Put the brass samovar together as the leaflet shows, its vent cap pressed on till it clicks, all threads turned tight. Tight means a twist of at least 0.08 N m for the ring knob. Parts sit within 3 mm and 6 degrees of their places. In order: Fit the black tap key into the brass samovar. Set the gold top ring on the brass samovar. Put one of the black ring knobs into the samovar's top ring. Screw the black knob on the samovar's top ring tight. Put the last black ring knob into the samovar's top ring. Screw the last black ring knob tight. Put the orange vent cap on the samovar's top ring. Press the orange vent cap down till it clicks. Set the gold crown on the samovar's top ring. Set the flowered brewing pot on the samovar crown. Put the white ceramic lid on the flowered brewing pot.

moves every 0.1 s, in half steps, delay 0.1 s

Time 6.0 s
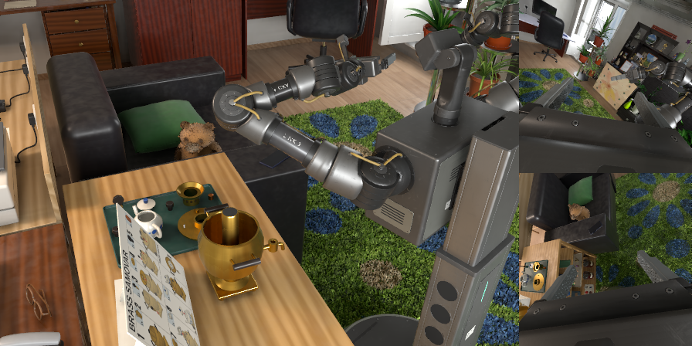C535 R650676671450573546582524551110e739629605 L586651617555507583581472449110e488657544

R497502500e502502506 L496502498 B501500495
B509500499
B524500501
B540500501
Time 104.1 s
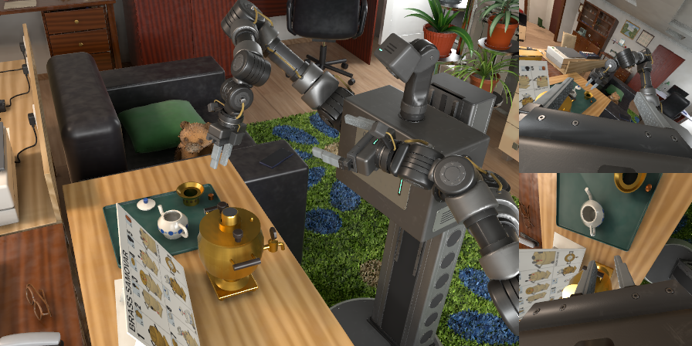C535 R475715569475596488556524579032e490635637 L543651506427507568564472572110e618676409

R494556572516464505500
R492558570516464505500
R491560569516464505500
R490564567515462504500
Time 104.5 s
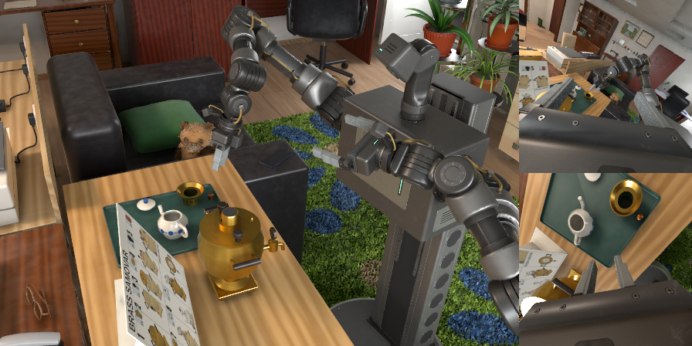C535 R473726584474596492534517593032e489643647 L543651506427507568564472572110e619676409

R492566566516462501500
R490566564514464499500e504552552
R489568563513462500500e509558556
R487570557508462501500e514566562
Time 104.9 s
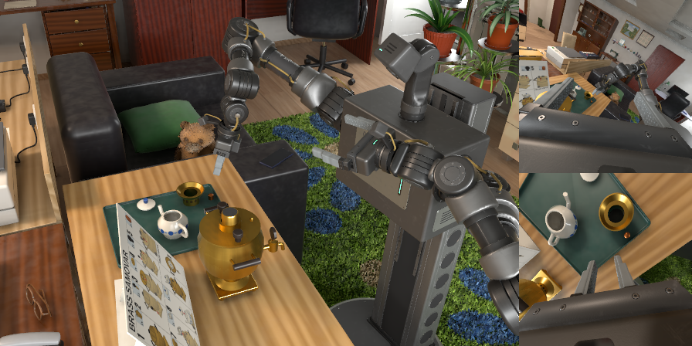C535 R471739597475597496508507599032e488655657 L543651506427507568564472572110e619676409

R488576554507460502500e516578563
R484580546505460504500e519588563
R484584539504462505500e522596556
R481578529502470506500e520578540
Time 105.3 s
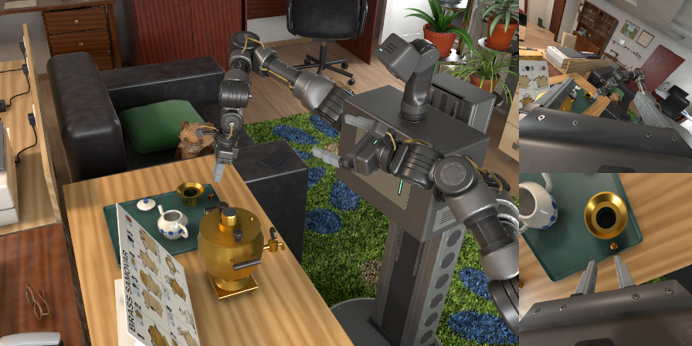C535 R469753608476597493481502598032e491671670 L543651506427507568564472572110e618676409

R485566516501482504500e512552523
R489544506500492503500e504528505
R496522501e501512502
Re502504503
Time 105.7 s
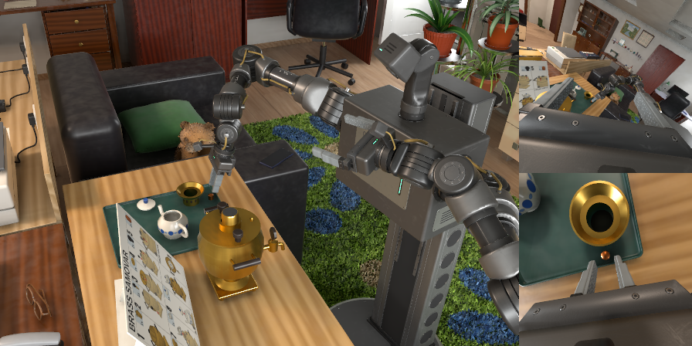C535 R466767612474596491466500594032e494683675 L543651506427507568564472572110e618676409

hold
hold
R495518496
R491534494
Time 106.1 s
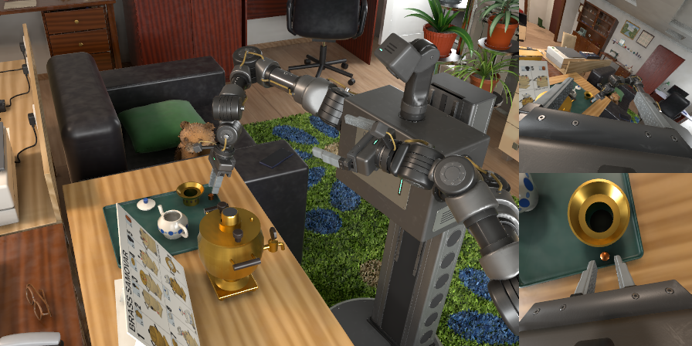C535 R466767612474596491466500594032e494684675 L543651506427507568564472572110e618676409

R489540496e491512492
R492534499
R497520500
hold
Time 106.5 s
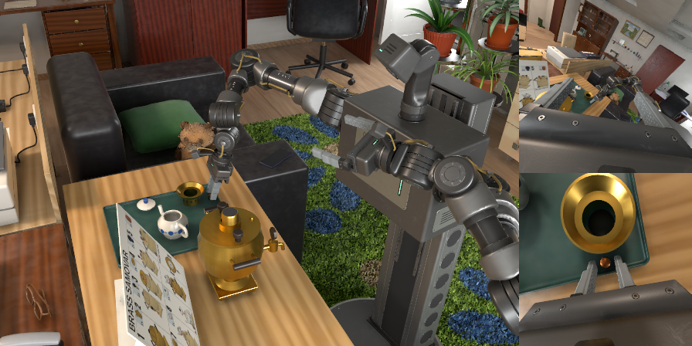C535 R464774611474596491466500594032e492686673 L543651506427507568564472572110e618676409

hold
R499502498501500502468
hold
R500502500
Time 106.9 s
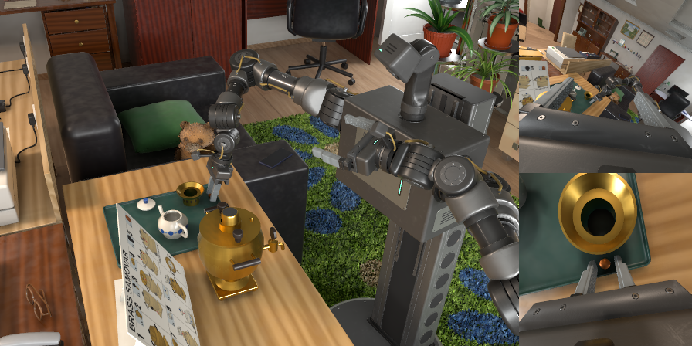C535 R464774611474596491466500594032e492686673 L543651506427507568564472572110e618676409

hold
hold
hold
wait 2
R502484496
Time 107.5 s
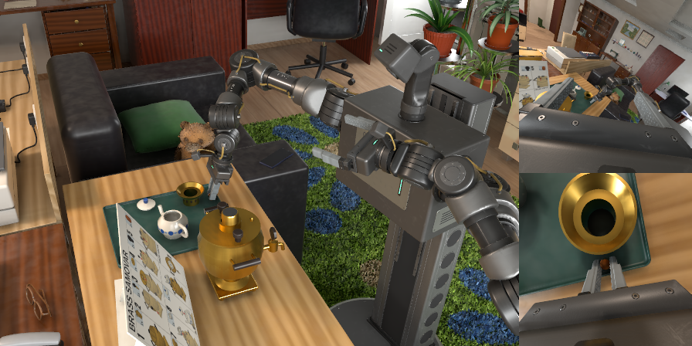C535 R464774611474596491466499594017e492686673 L543651506427507568564472572110e618676409

R505462486
R515446464500496500500
R525438439500492500500
R530436423502490499500
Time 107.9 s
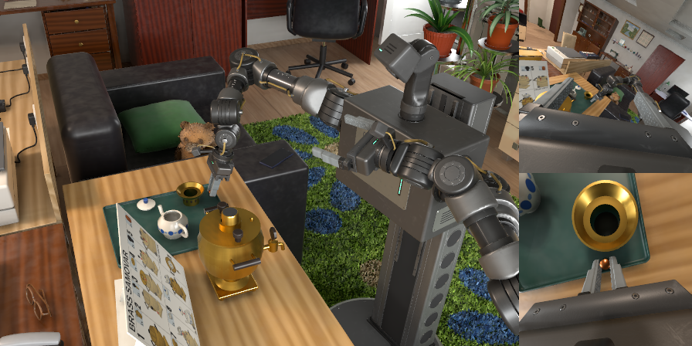C535 R465767608473596490466500594017e491684672 L543651506427507568564472572110e618676409

R533436416502490499500
R535436412500488500500e461426414
R537438413499488498500e474410407
R537438413499488498500e483406406
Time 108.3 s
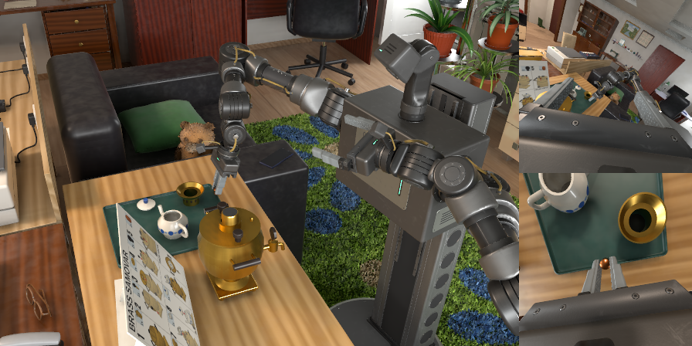C535 R471754592474596489459499591017e482672657 L543651506427507568564472572110e618676409

R536442414500488500500e491416407
R536442411500488500500
R536442411500488500500
R538442410500488500500
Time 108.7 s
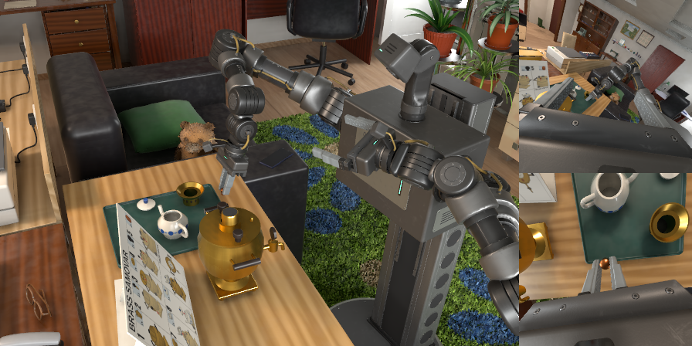C535 R478742574475596487452499587017e479656637 L543651506427507568564472572110e618676409

R538444410500488500500
R538446410499488498500e522438419
R537446408499488498500e527440423
R537446408500488500500e530446423
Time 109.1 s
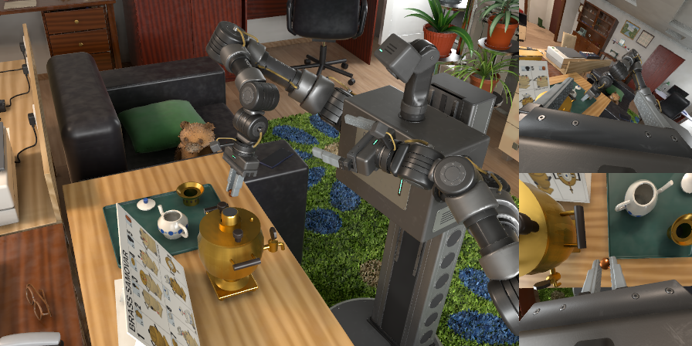C535 R486730556476596485445499583017e481644619 L543651506427507568564472572110e618676409

R538448407500488500500e533452423
R540454406500488500500e535458422
R540460406500488500500e536464424
R534474415498490501500e532474429
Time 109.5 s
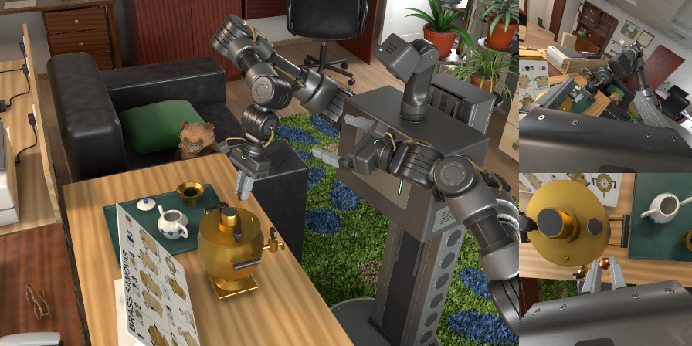C535 R493719537478596484438499578017e487634602 L543651506427507568564472572110e618676409

R530488426497492500500e526484438
R520506450
R511518474500498500500
R503518490
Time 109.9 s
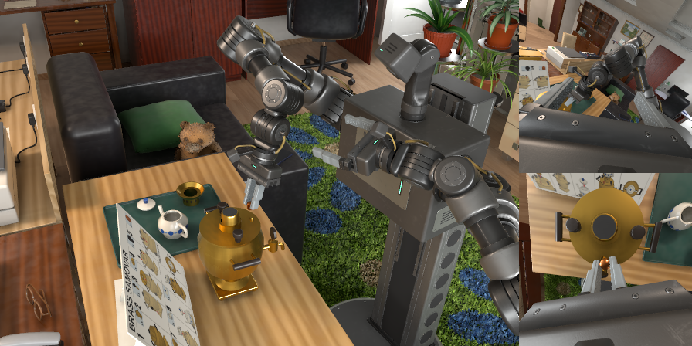C535 R499716522479596482434499575017e491632589 L543651506427507568564472572110e618676409

hold
hold
hold
R501512502
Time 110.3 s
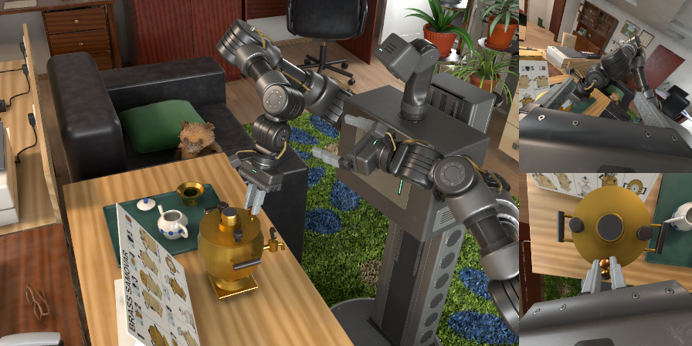C535 R499718521479596482433499575017e491633587 L543651506427507568564472572110e618676409

R501524502498500501500
R501528502
R500522500
R500514500
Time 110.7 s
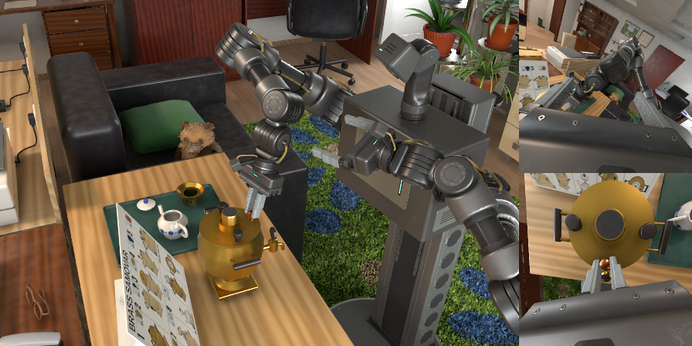C535 R500721521478596482433499575017e490635586 L543651506427507568564472572110e618676409

hold
hold
hold
R498508501
R500512500500500500510
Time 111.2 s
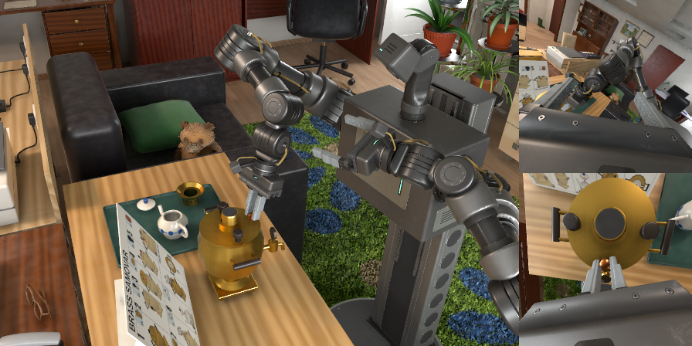C535 R500723521478596482433499575017e489636585 L543651506427507568564472572110e618676409

R501512502500500500507
hold
hold
R500500500502500499500
R500496500507500492500
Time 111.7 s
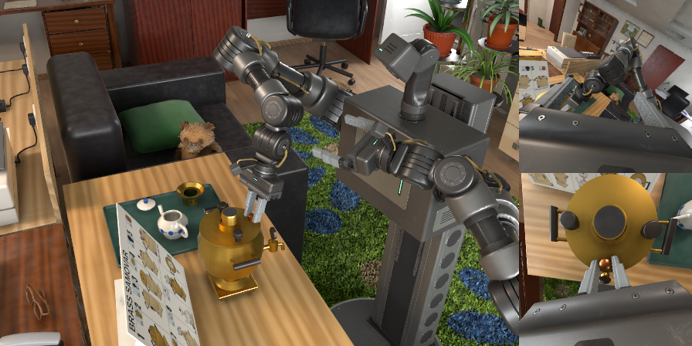C535 R500724522478596482433499575024e489636585 L543651506427507568564472572110e618676409

R500490500513500483500
R500486500519500476500
R500484500523500473500
R500486500521500477500
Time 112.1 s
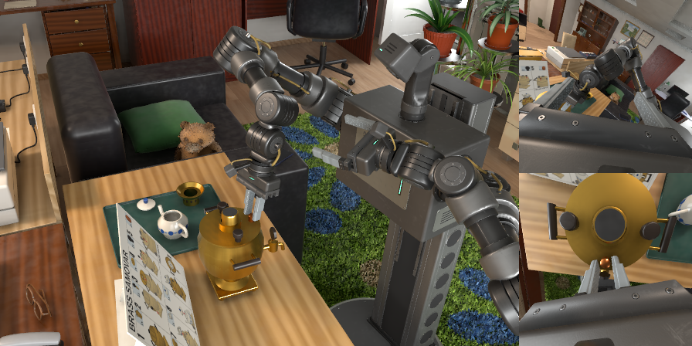C535 R500722522488599489433500575024e489637585 L543651506427507568564472572110e618676409

R500490500514500485500
R501496502508500491500
hold
hold
